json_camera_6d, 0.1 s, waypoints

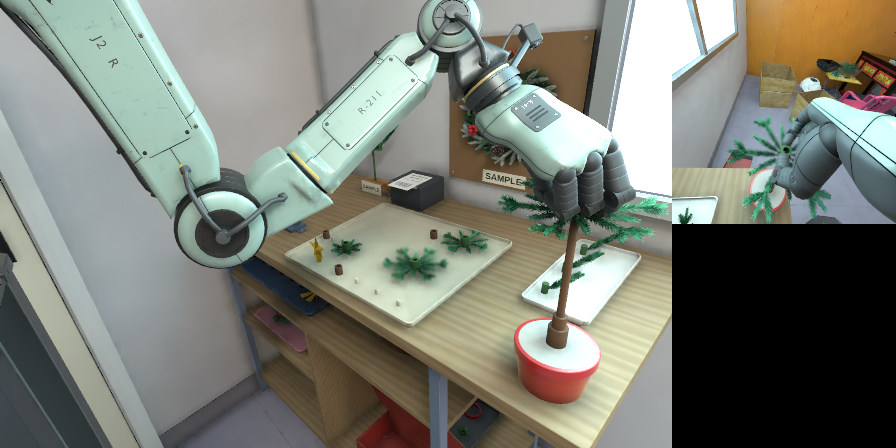R 292 -18 485, 46 73 51, 33 39 -86, 5, tips 22 37 128, 24 71 131, 8 53 80, -14 50 72. Camera 521, -12 -89 -44
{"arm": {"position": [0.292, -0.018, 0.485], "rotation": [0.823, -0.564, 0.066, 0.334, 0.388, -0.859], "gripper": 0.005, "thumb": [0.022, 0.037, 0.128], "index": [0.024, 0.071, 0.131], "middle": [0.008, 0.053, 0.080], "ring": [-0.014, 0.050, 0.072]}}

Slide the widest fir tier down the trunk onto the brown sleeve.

{"arm": {"position": [0.296, 0.007, 0.498], "rotation": [0.824, -0.563, 0.066, 0.334, 0.388, -0.859], "gripper": 0.000, "thumb": [0.023, 0.041, 0.127], "index": [0.024, 0.068, 0.130], "middle": [0.008, 0.053, 0.081], "ring": [-0.014, 0.050, 0.072]}}
